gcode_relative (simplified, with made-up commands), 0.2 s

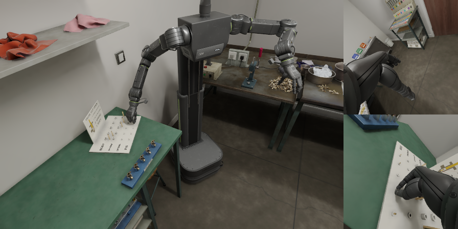R 30 -531 23, 0 0 -100, 64 -77 0, 0, tips 12 32 104, 14 45 106, 5 37 61, -8 34 54, -18 33 49. L 523 221 316, 0 0 -100, -100 0 0, 81, tips 13 10 103, 18 -89 104, 3 -90 105, -11 -90 102, -24 -88 86. Base. Camera 1047 -675 880, -71 30 -64, 44 90 -6

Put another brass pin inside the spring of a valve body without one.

T1 G91 G1 X0.0 Y0.0 Z2.2
